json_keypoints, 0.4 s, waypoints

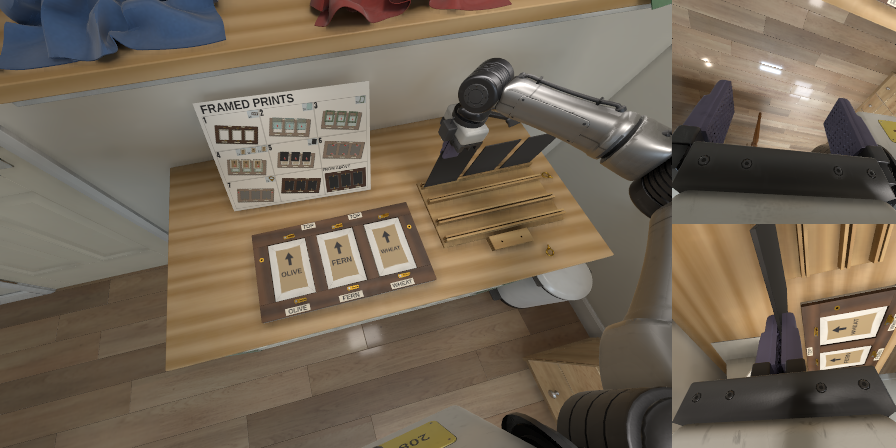R 520 -431 1008, -5 0 -100, -99 11 5, 2. L 220 379 1282, 0 0 -100, 0 -100 0, 94. Base. Head -20 66. Camera 216 -21 1520, 38 -14 -91, -34 -94 0
{"right": {"points": [525.7, -431.6, 1128.3, 530.9, -432.6, 1007.9, 509.0, -430.1, 1009.0]}, "left": {"points": [219.7, 379.4, 1401.7, 219.8, 322.4, 1281.7, 219.7, 436.4, 1281.7]}, "base": [0.0, 0.0, 0.000], "head": [-0.348, 1.151]}

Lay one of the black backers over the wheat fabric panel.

{"right": {"points": [505.9, -291.0, 1104.5, 460.5, -290.5, 993.0, 442.7, -288.1, 1002.0]}, "left": {"points": [219.7, 379.8, 1401.9, 219.7, 322.8, 1281.9, 219.6, 436.8, 1281.9]}}
